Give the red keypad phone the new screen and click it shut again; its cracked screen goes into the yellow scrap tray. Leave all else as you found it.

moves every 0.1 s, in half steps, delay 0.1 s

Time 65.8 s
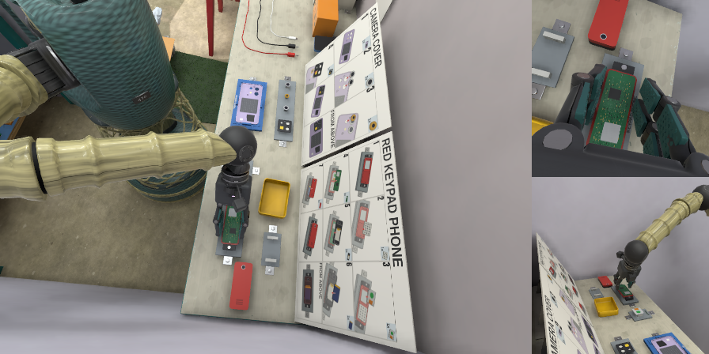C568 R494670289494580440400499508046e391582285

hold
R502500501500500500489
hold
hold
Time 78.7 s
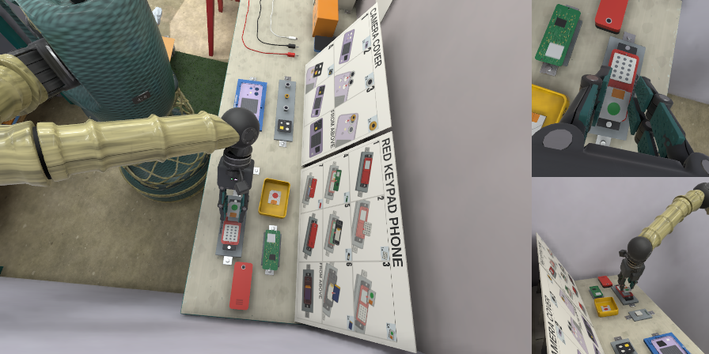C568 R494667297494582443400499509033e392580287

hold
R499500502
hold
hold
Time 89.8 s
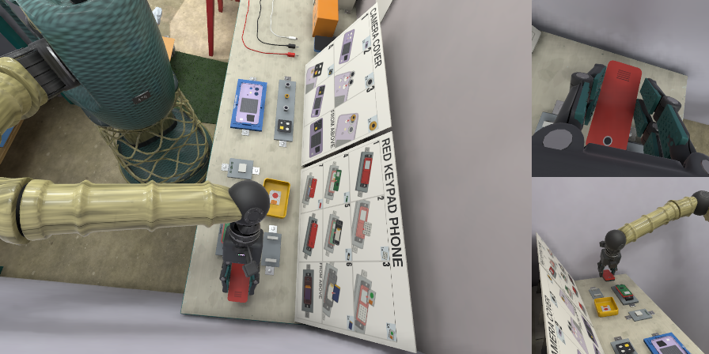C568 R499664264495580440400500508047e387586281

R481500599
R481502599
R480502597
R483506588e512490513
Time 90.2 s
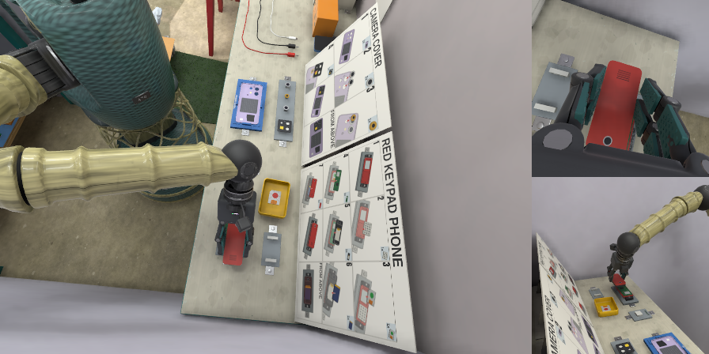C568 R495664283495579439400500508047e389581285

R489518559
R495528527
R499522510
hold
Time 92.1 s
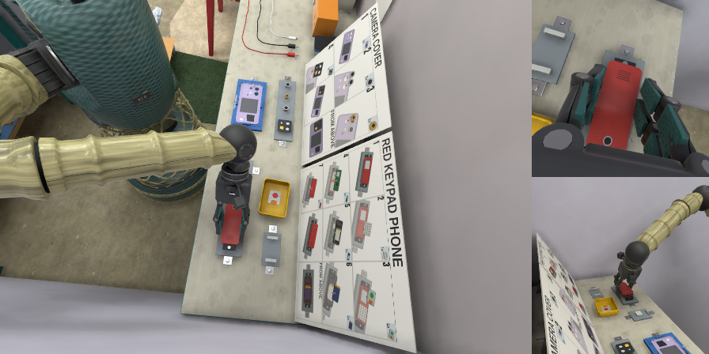C568 R494670290495580440400500508047e391582285

R501522498
R501516498
R501508498
R500500497
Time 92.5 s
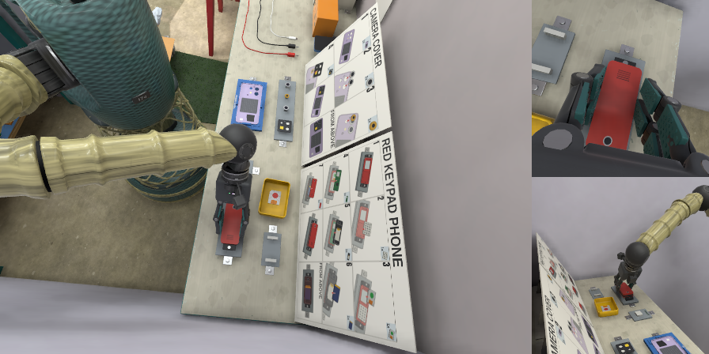C568 R494670291495579439400500508047e391582286

R501496498
R500494500
hold
hold
R500496500
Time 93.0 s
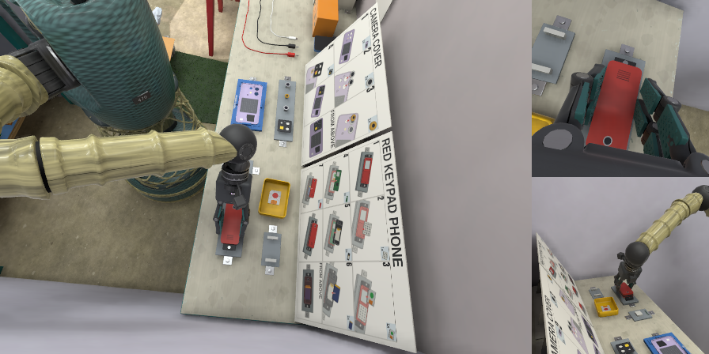C568 R494670291494580440400499508047e391582286

R500500500502500501515
hold
hold
hold
R500496500
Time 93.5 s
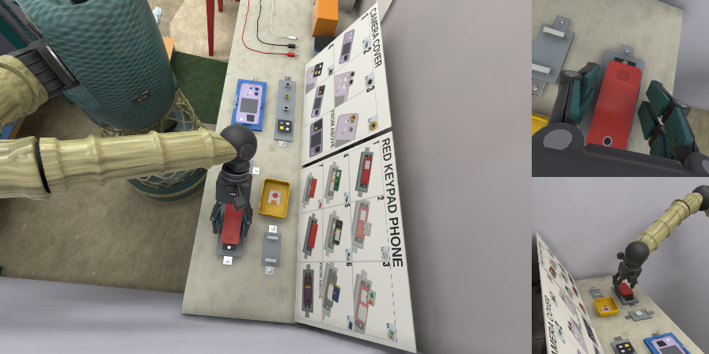C568 R494670290494580440400499508062e391582286

R500474500
R499448502500500500540
R487422510500500500540
R473410519500500500540
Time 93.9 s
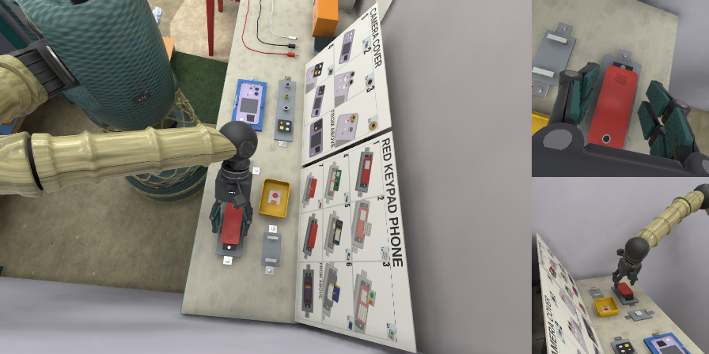C568 R493662291494580440400499508068e387577288

R456416530500500500534e447462510
R445430537
R447450534500500500500
R459462526
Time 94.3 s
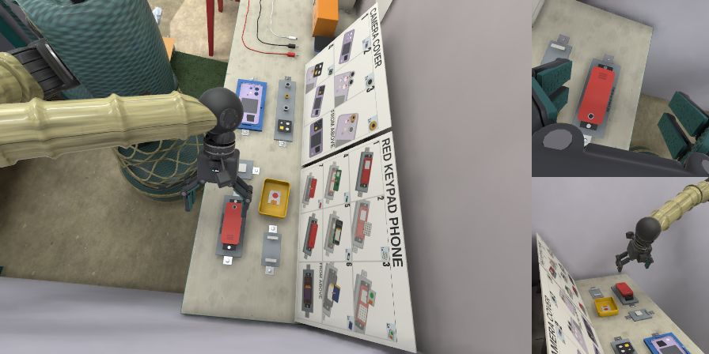C568 R483645297495580440400500508112e376569290

R479480516
hold
hold
hold
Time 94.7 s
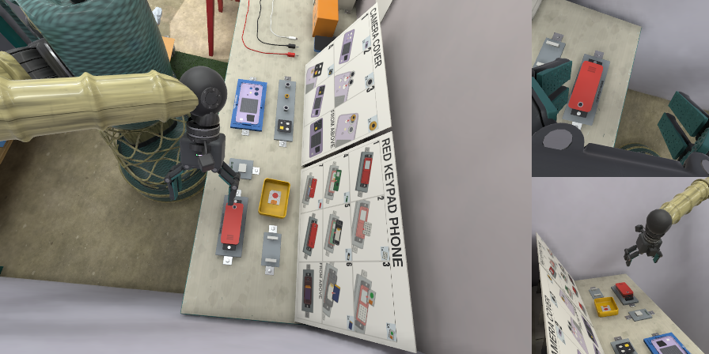C568 R479642300495580440400500508112e373568291

hold
R500500500
hold
hold
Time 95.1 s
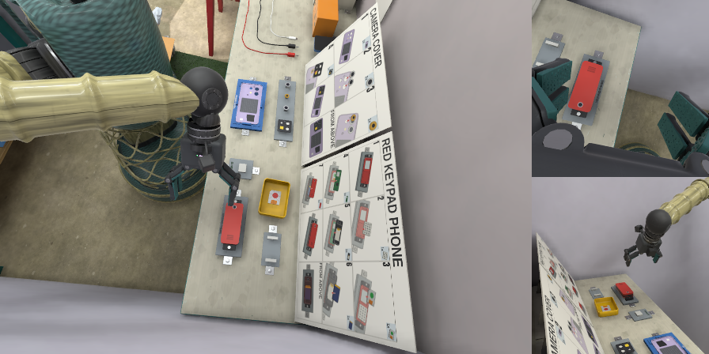C568 R479642300495580440400499508112e373568291

hold
hold
hold
hold
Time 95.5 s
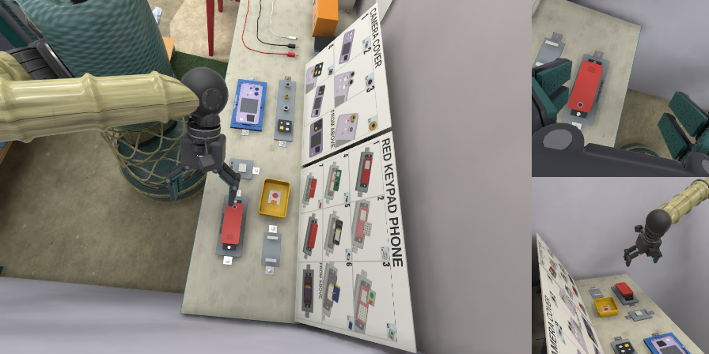C568 R479642300495580440400499508112e373568291

hold
hold
hold
hold
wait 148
done
